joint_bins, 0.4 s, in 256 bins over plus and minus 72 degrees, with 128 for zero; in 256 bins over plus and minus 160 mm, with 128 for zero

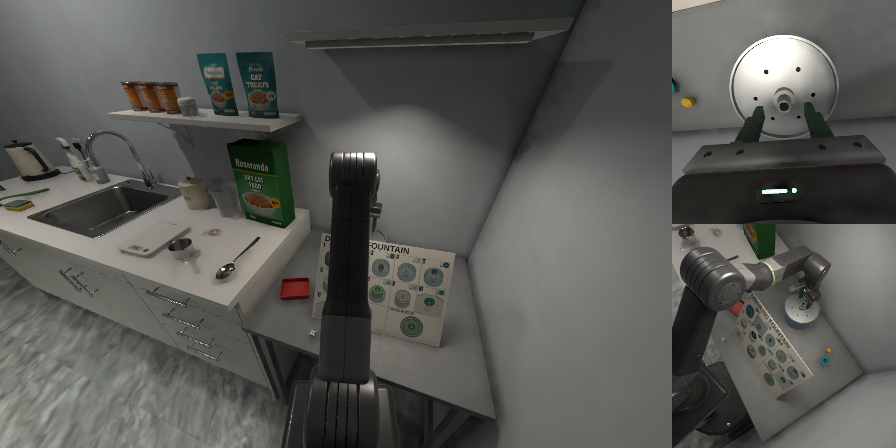R joints 2 54 52 0 74 14, 713 -87 160, 0 0 -100, 28 96 0, 56. Torso joints 460. Base. Camera -79 4 720, 82 4 -57, 5 -100 0

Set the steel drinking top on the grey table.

128 132 131 128 120 128 130 128 128 128 128
